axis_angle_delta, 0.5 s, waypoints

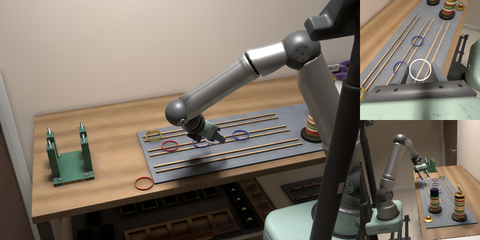R 357 282 101, 34 -62 -71, -88 -48 0, 59. Camera -667 688 856, 81 -23 -53, -29 -96 -2

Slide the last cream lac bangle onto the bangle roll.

position: 0.5 -18.8 6.4; rotation: -0.01 0.01 -1.00 13.3; gripper: 5.3
